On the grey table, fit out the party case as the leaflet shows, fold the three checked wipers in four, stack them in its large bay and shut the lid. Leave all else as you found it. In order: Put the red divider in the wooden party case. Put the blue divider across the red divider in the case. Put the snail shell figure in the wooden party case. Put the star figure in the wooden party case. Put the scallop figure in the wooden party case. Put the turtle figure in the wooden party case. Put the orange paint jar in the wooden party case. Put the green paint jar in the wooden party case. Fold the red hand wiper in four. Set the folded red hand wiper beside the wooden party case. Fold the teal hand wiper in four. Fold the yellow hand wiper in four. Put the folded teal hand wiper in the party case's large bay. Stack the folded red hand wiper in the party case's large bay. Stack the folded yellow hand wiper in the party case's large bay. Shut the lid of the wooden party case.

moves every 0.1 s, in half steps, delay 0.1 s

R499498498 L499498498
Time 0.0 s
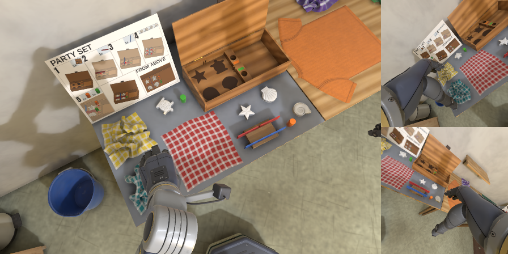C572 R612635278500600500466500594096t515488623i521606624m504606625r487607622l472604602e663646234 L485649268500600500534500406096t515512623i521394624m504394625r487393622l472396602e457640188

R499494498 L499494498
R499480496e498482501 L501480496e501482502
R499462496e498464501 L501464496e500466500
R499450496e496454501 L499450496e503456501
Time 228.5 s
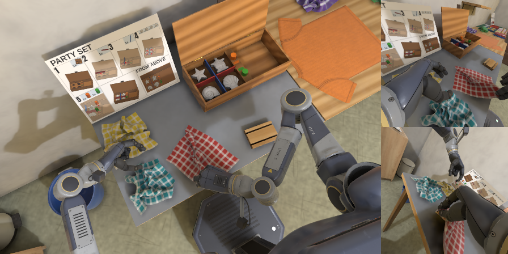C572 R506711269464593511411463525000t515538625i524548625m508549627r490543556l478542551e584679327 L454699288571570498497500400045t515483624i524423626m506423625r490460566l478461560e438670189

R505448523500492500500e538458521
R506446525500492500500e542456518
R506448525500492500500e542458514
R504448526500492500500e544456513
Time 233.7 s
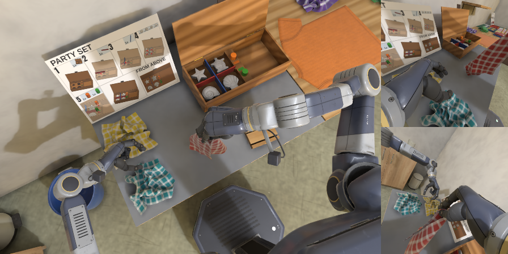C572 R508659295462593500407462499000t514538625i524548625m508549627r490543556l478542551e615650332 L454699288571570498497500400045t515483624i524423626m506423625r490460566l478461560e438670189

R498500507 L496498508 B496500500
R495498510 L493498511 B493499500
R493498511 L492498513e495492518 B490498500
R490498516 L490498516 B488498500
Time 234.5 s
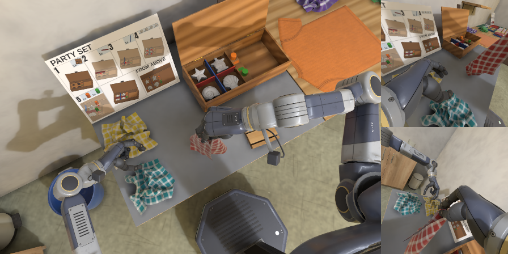C572 R508659295462593499407462499000t514538625i524548625m508549627r490543556l478542551e617652326 L454699288571570498497500400045t515483624i524423626m506423625r490460566l478461560e441669190

R488498523 L488498521 B486498500
R490498520e492500501 L489498518 B487498500
R490498516e494496500 L490498516 B489499500
R492498513 L492498515 B491499500
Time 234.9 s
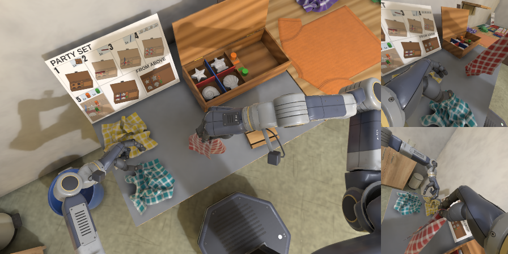C572 R508659295462593500407462499000t514538625i524548625m508549627r490543556l478542551e619653322 L454699288571570498497500400045t515483624i524423626m506423625r490460566l478461560e444669191

R495500510 L495500510e498492513 B494499500
R499500504 L497498505 B497499500
hold
hold
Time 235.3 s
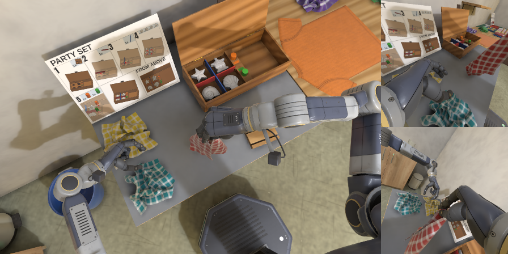C572 R508659295462593500407462499000t514538625i524548625m508549627r490543556l478542551e620653319 L454699288571570498497500400045t515483624i524423626m506423625r490460566l478461560e445668192

hold
R501498497
hold
hold
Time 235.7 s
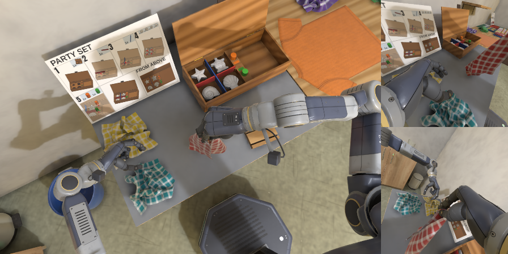C572 R508659295462593500407462499000t514538625i524548625m508549627r490543556l478542551e620653319 L454699288571570498497500400045t515483624i524423626m506423625r490460566l478461560e445668192

hold
hold
hold
hold
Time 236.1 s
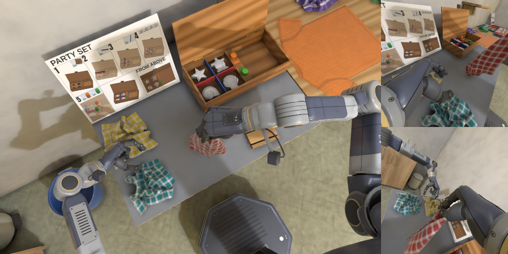C572 R508659295462593500407462499000t514538625i524548625m508549627r490543556l478542551e620652319 L454699288571570498497500400045t515483624i524423626m506423625r490460566l478461560e445668192

hold
hold
hold
hold
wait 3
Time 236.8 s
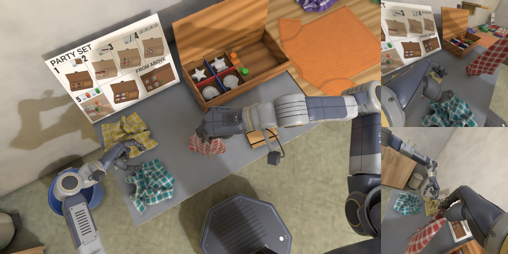C572 R508659295462593500407462499000t514538625i524548625m508549627r490543556l478542551e620652319 L454699288571570498497500400045t515483624i524423626m506423625r490460566l478461560e445668192

hold
R499498503 L506496498502502506500
R496498506500502500500 L511496496504506511500
R490500509500506500500 L515494493505510517500
R487498512500506500500 L518492492507512523500
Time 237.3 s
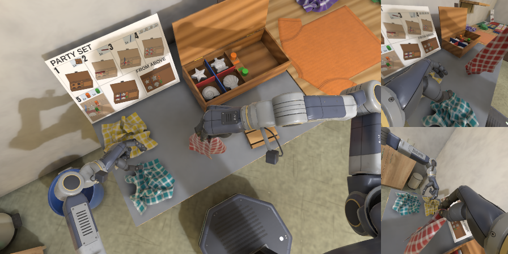C572 R507659296462593500407462500000t514538625i524548625m508549627r490543556l478542551e619652319 L455699288567574497494502400045t515483624i524423626m506423625r490460566l478461560e445667191

R486498515500506500500 L520492491508512525500
R486498515501506502500 L520492491508512525500
R486498515501506502500 L520492491506512525500
R486498515500506500500 L520492491506512525500
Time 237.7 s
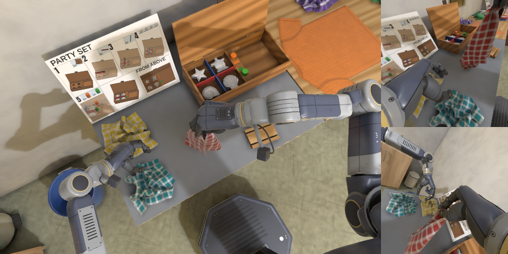C572 R503659299462593502408462504000t514538625i524548625m508549627r490543556l478542551e616652320 L458698286552586496484505401045t515483624i524423626m506423625r490460566l478461560e445665188

R486498515502506499500 L522492491508512525500e499478490
R487498512500506500500 L522494491508514525500
R487498512500506500500 L520494489508514525500
R486498515500508500500 L520494491508512525500
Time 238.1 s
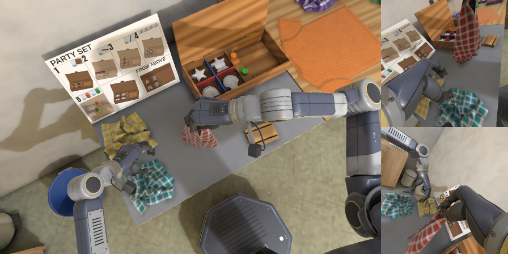C572 R500659303463593503408463508000t515538625i524548625m508549627r490543556l478542551e613650320 L462697285534594497474506404045t515483624i524423626m506423625r490460566l478461560e444660186

R486498515501508502500e489490499 L522494491507512523500
R486498515501506502500 L522494489507512523500
R486498515500506500500 L520492489506512525500
R485498513500506500500 L520494491506512525500e501474496
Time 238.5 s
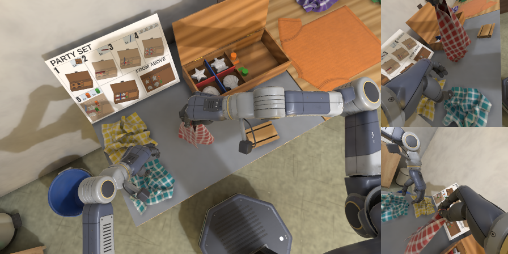C572 R496659306463593505408462513000t515538625i524548625m508549627r490543556l478542551e611649320 L465697283516599500464506407045t515483624i524423626m506423625r490460566l478461560e445657183

R485498513500506500500 L523496493508512525500
R486498515500506500500 L523496493508514525500
R488498514502506499500 L523496493508514525500
R488498514501506502500 L523496495508512525500t500499500i500501500m500501500
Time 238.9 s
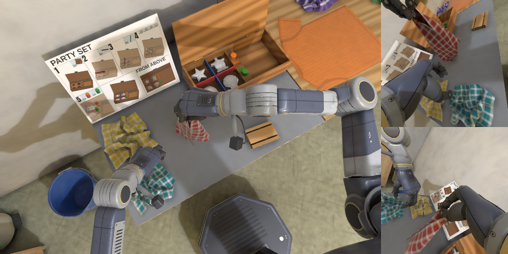C572 R492659310463593507409463517000t515538625i524548625m508549627r490543556l478542551e607648319 L469696281498600505454503411045t515483624i524423626m506423625r490460566l478461560e445652181

R486498515501506502500 L524498497509510522500
R486498515500506500500 L524500497511510522500
R485498513500506500500 L524500497516510522500e504490492
R485498513500508500500 L522500497517510522500e504488486
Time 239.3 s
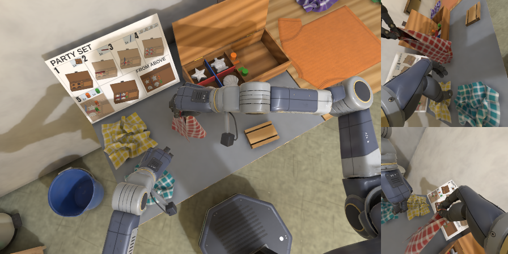C572 R489658313464593508410463521000t515538625i524548625m508549627r490543556l478542551e604647319 L473696281481597513447501415043t515482624i524424626m506424625r490460566l478461560e445649180

R487496512 L525502498517510520500
R491498511500504500500e489490497 L526504502517510520500
R494498508500504500500 L527504504519510519500
R496498506 L526504502519510519500t500499500i500501500m500501500
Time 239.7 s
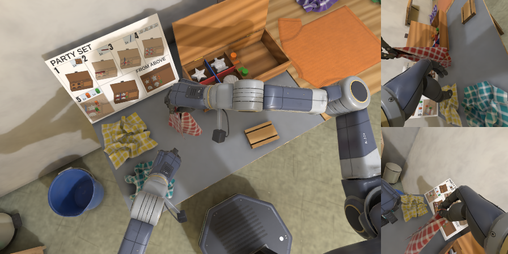C572 R486658316464593510411463525000t515538625i524548625m508549627r490543556l478542551e601646319 L477696282468591528440503420043t515482624i524424626m506424625r490460566l478461560e446648177

R498498501501502502500 L526504502519510519500
L528506504517510522500
L528506504517510522500
L527506504517510520500
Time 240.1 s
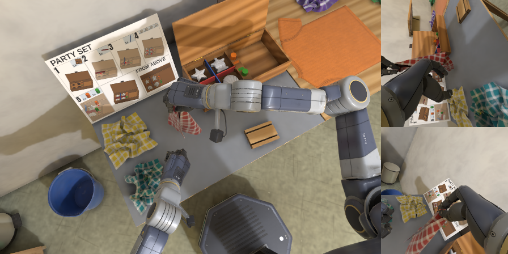C572 R485658317464593510411462526000t515538625i524548625m508549627r490543556l478542551e600645318 L482697283457580542434504425042t515482624i524425626m506425625r490460566l478461560e446650177

L525506505519510519500
L525506505519510521500i500501500m500501500
L524504503517510522500
L525504505517508522500
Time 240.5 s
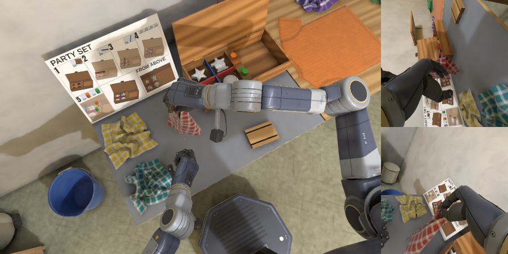C572 R485658317464593510411462526000t515538625i524548625m508549627r490543556l478542551e600645318 L487698285450566556428503431041t515482624i524426626m506425625r490460566l478461560e446661178

L527506506519508521500t500499500
L528506508519510519500
L531508517513508515500
L534508527507504510500
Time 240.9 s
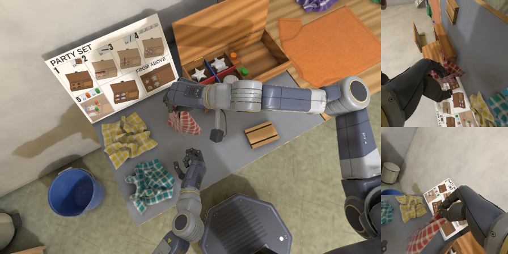C572 R485658317464593510411462526000t515538625i524548625m508549627r490543556l478542551e600645318 L492699287445551567423501436040t515481624i524426626m506426625r490460566l478461560e448674179

L534510535504502505500
L533510538
L527506531
L521504519
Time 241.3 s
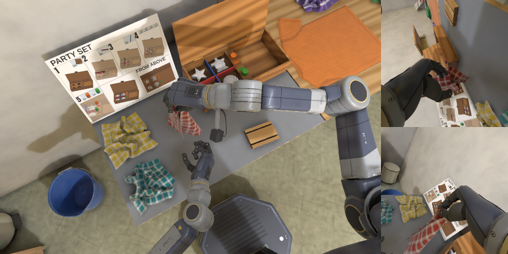C572 R485658317464593510411462526000t515538625i524548625m508549627r490543556l478542551e600645318 L499701295445547569422500437040t515481624i524426626m506426625r490460566l478461560e449684191

L511500509
hold
hold
L501500497
L501500497501500502500i500501500
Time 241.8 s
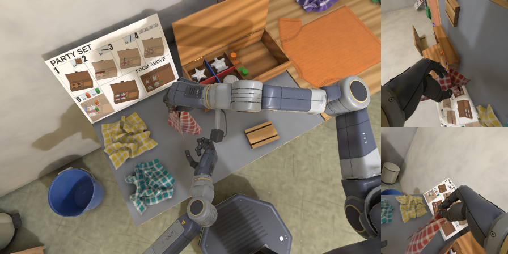C572 R485658317464593510411462526000t515538625i524548625m508549627r490543556l478542551e601645318 L501702297445547569422500437040t515481624i524426626m506426625r490460566l478461560e450685197

L497502503503500503500t500495499i500503499m500502499r500500499l500500499
L492506507508500506500t500497500i500504500m500504500r500500501l501500500
L487512511514500510500i500502500m500502500r500499500
L483514512514500512500t500494499i500504499m500503499r500499498l500499498
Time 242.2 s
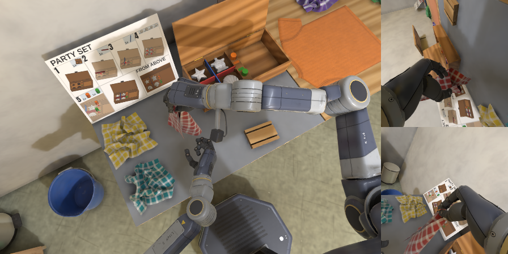C572 R485658317464593510411462526000t515538625i524548625m508549627r490543556l478542551e601645318 L500702298444544570422500437035t515478624i524429625m506428625r490460566l479461559e451687195

L481514514514500512500t500496500i500503500m500504500r499500500l500499500
L480514515514500512500i500503500r500501501l500500501
L480508515t500502501i500499501m500499501
L480504517t500495499i500502499m500502499r500500499l500500499
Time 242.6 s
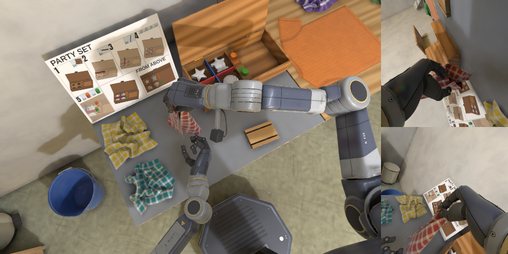C572 R485658317464593510411462526000t515538625i524548625m508549627r490543556l478542551e601645318 L495705302440531574422500437027t515474624i524432625m506432625r490460566l479460559e455694189

L479500519t500499500i500501500m500502500r500499500l501500500
L479500519t500496500i500502500
L483500518t500493498i500504499m500504499r500500498l500500498e490484509
L486498515t500499500i500501500m500501500r500501500l500501500e493486511
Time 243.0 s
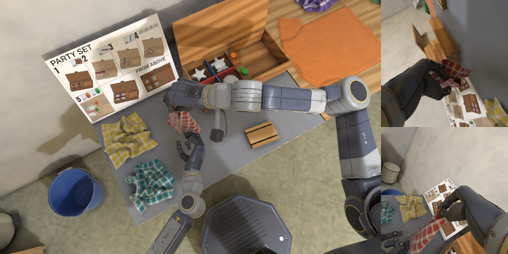C572 R485658317464593510411462526000t515538625i524548625m508549627r490543556l478542551e600645318 L490706306440530574422500437024t515472624i524433625m506433625r490459566l479461560e454692190

L491498511t500503501i500499501m500499501r500500501l500500501e494492508
L494500508i500498501m500498501l500500501e496496506
Le497496505
L500498500
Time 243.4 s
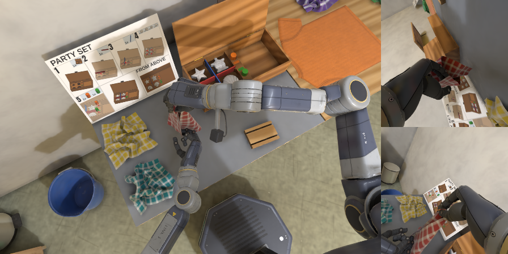C572 R485658317464593510411462526000t515538625i524548625m508549627r490543556l478542551e601645318 L487706309440530574422500437023t515472624i524434626m506434625r490460566l479461560e452690192

hold
hold
L504498501t500496499i500501499m500501499
L505498503t500492498i500504499m500504499r500500498l501500499
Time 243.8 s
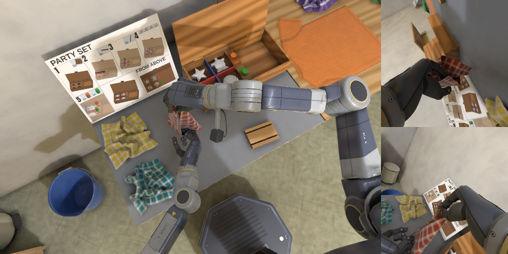C572 R485658317464593510411462526000t515538625i524548625m508549627r490543556l478542551e601645318 L487706309440530574422500437023t515472624i524434625m506434625r490460566l478461560e452690192

L505498503t500499500i500500501m500501500r500500499l501500500
L505500503t500497500i500501500m500501500r500500499l500500499
L505500503t500501501i500502500m500502501r500500501l500500501
L505498503t500497501i500505500m500504501
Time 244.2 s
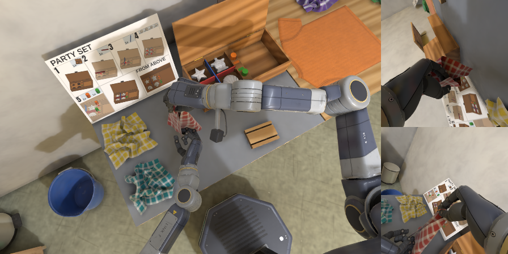C572 R485658317464593510411462526000t515538625i524548625m508549627r490543556l478542551e601645318 L488706310440530574422500437017t515468624i524436625m506436625r490460565l479461559e452690193

L506498500t500497500m500504500
L506498500t500495500i500505500m500506500
L507500502t500495500i500505500m500506500
Lt500496500i500505500m500505500
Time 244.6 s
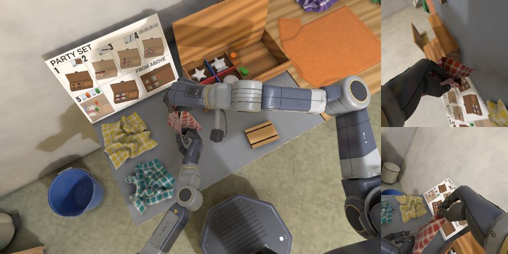C572 R485658317464593510411462526000t515538625i524548625m508549627r490543556l478542551e601645318 L489706310440530574422500437008t515464624i524441625m506442626r490460566l479461560e453691194

Lt500496500i500505500m500506500
L502498499t500495500i500506500m500506500
Li500506500m500506500
Lt500493499i500507498m500506499
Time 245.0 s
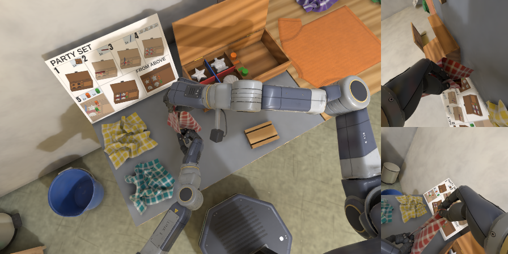C572 R485658317464593510411462526000t515538625i524548625m508549627r490543556l478542551e601645318 L489706311440530574422500437000t515461625i524447626m507448627r490460566l479461560e453691195

Lt500494499i499504499m500503498
Lt500489496i498505498m499506496r500500499l500500499
Lt501483494i498506498m499509495r500500497l500500497
Lt502480493i497509497m498511495l501500497
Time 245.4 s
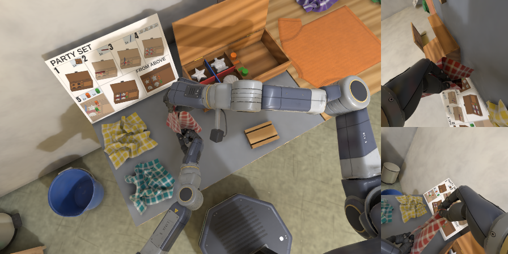C572 R485658317464593510411462526000t515538625i524548625m508549627r490543556l478542551e601645318 L489706311440530574422500437000t515461625i524450626m507448626r490460566l479461559e453691195

Lr500500497
Lr500500497l501499497
hold
Lr500500497l500500498
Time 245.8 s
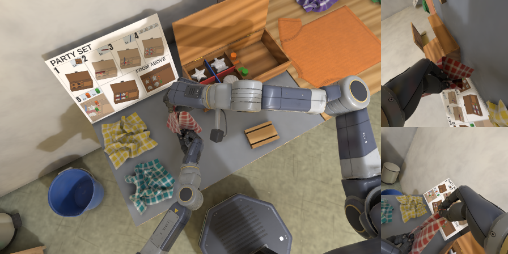C572 R485658317464593510411462526000t515538625i524548625m508549627r490543556l478542551e601645318 L489706311440530574422500437000t515460625i524449626m505452626r490460562l479460555e453691195

Lr500500497l500500498
Ll500500498
Lr500499497l500499498
R504500499499498498500 L504498494l500499498
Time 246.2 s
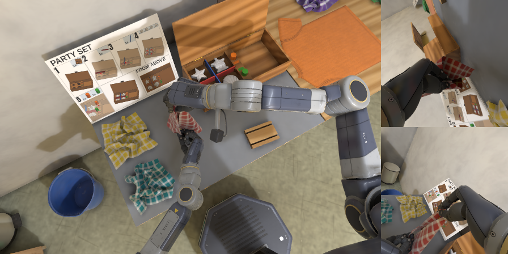C572 R485658317464593510411462526000t515538625i524548625m508549627r490543556l478542551e601645318 L489706311440530574422500437000t515460625i524449626m505452626r490460559l479460553e453691195

R504500501501494497500 L512496490497502497500
R506502500501490497500 L520494483491502492500r499499499l500499499
R509506501501488497500 L528492476488500487500
R509508503501486496500 L533490473487500485500r500498499
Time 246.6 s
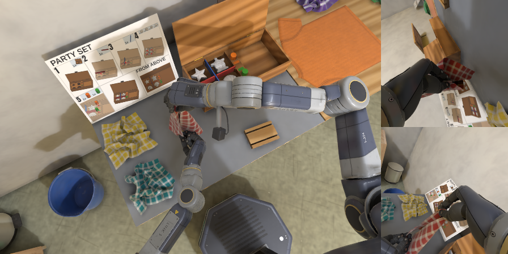C572 R485659317465593509409464521000t515538625i524548625m508549627r490543556l478542551e601646319 L492705308442535573422500438000t515460625i524449626m505452626r490459557l478459551e452689195

R511508501501484496500 L535488470485502486500
R511508501501484496500 L533486471485502486500
R509506501501484496500 L531486473485502486500
R509506501501484496500 L530486476485502486500
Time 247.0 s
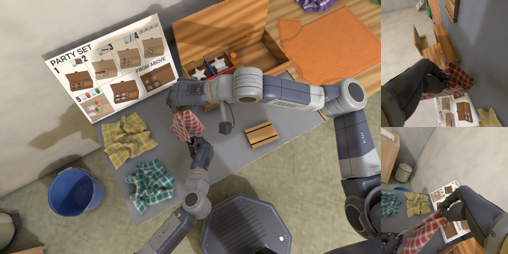C572 R487661318467594506406467510000t515538625i524548625m508549627r490543556l478542551e601649319 L499704302447549569421502439000t515460625i524449626m505452626r490457556l478458551e449683198

R509508501501484496500 L530484476485500486500
R509508501501484496500 L530480476487500485500
R509506501501484496500 L528480476487502485500
R511508501501484496500 L527480479485502486500
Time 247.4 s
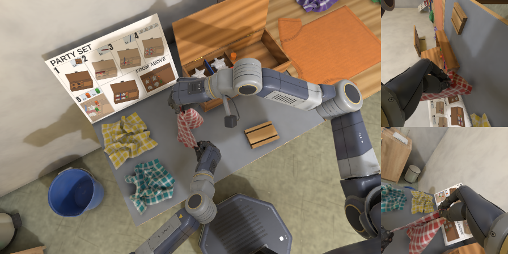C572 R489663318470595502405470498000t515538625i524548625m508549627r490543556l478542551e601652319 L505700297454562564421504439000t515460625i524449626m505452626r490457556l478458551e447676201

R509508501501486496500e496504499 L527478479485502486500e497480516
R509508501501486496500e494502500 L527478479485500486500e493462517
R508506499501484496500 L526476481485500486500
R511506501501484496500 L524476484485502486500
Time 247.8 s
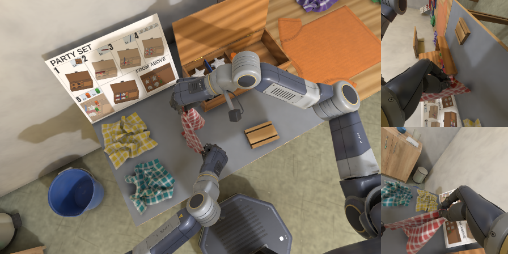C572 R491665318474596499405474486000t514538625i524548625m508549627r490543556l478542551e599654319 L512696292463574556421506439000t515459625i524449626m505452626r490457556l478458551e445667206

R509506501501484496500 L522476484486502483500
R509506501501484496500 L522474484486502483500
R509508501501484496500 L522474484485500486500
R509508501501484496500 L522472484485500486500
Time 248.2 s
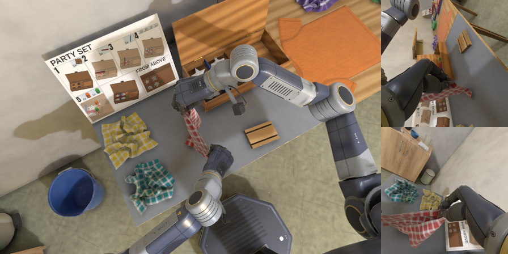C572 R492667319477597497406477476000t515538625i524548625m508549627r490543556l478542551e598655319 L516691289472583549421509439000t515459625i524449626m505452626r490457556l478458551e445663207

R509506501501484496500 L521472487485502486500
R509506501501484496500 L519472488485502486500
R509506501501486496500 L519470488485502486500
R509506501501486496500 L520470489485502486500
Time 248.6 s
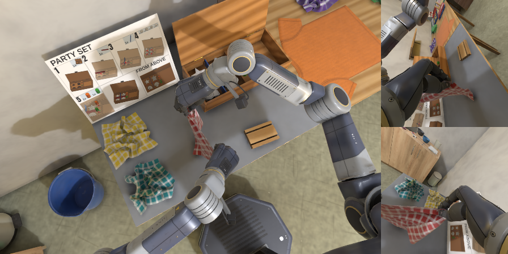C572 R494669319481598494409480464000t515538625i524548625m508549627r490543556l478542551e595656318 L520685286481590539422510439000t515459625i524449626m505451626r490457556l478458551e445659210

R508506504503484497500 L518470490485502486500
R508508504503484497500 L516468491486502483500e502488508
R508508504501484496500 L517468493486500483500e501488510
R508506504501486496500e484492497 L515470493485500486500
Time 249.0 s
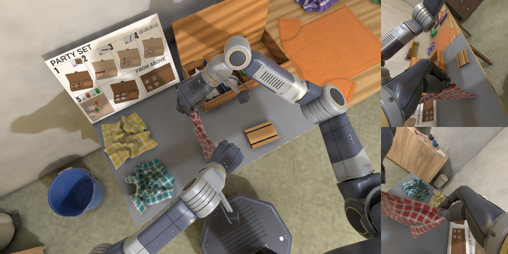C572 R496671319485599493413483453000t516538626i525549625m508549627r490543556l478542551e592656317 L524679284492595529422513439000t515459625i524449626m504451626r490457556l478458551e446656212

R508504504503488497500 L513474496488502489500
R506504504503490497500 L510478497491502490500
R505506503501492497500 L509484495491500492500
R503502503 L507490496494500496500m501509495
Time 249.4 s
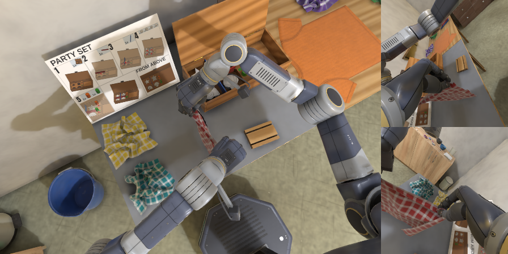C572 R497672320488599492417486446000t517538626i525549625m508549627r490543556l478542551e590655317 L526674284501598521423514438000t515459625i524449626m504450627r490457556l478458551e446654215

hold
R501500504 L504498494
hold
hold
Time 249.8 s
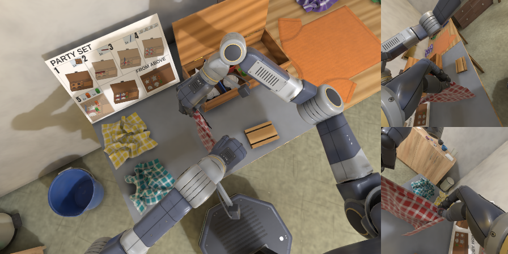C572 R497672320489599491418486445000t517538626i525549625m508549627r490543556l478542551e589655317 L526673284502598520423514438000t515459625i524449626m507450627r490457556l478458551e447654216

hold
hold
L505500496
hold
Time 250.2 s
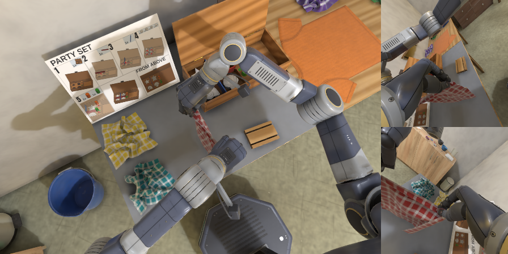C572 R497673320489599491418486445000t517538626i525549625m508549626r490543556l478542551e589655317 L526673284502598520423514438000t515459625i524449626m507450627r490457556l478458551e447654216

hold
hold
hold
hold
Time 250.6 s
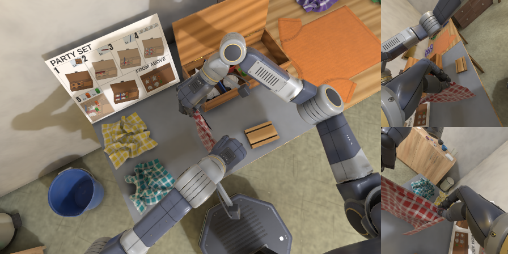C572 R497673320489599491418486445000t517538626i525549625m508549626r490543556l478542551e589655317 L526673284502598520423514438000t515459625i524449626m507450627r490457556l478458551e447654216

hold
R499500504
R498500507
R496500508
hold
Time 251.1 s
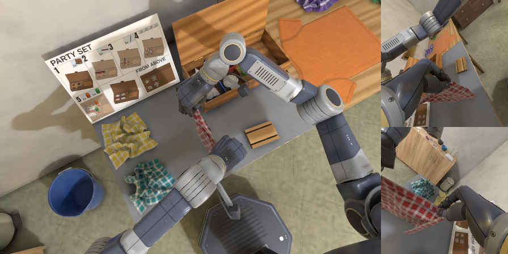C572 R497673320489599491418486445000t517538626i525549625m508548626r490543556l478542551e589654316 L526673284502598520423514438000t515459625i524449626m507450627r490457556l478458551e447654216

hold
hold
hold
R499500504
